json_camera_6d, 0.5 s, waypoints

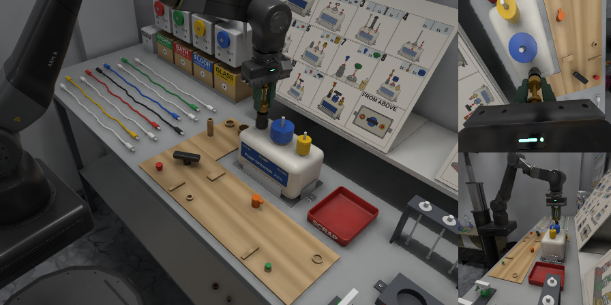R 87 -124 976, -1 76 65, -89 29 -35, 25. Base. Camera 1510, 1 -76 -65
{"arm": {"position": [0.087, -0.124, 0.976], "rotation": [0.458, 0.576, -0.677, -0.889, 0.291, -0.354], "gripper": 0.025}, "base": [0.000, 0.000, 0.000]}

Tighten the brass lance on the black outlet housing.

{"arm": {"position": [0.087, -0.124, 0.976], "rotation": [-0.517, 0.549, -0.657, -0.856, -0.340, 0.389], "gripper": 0.019}, "base": [0.000, 0.000, 0.000]}
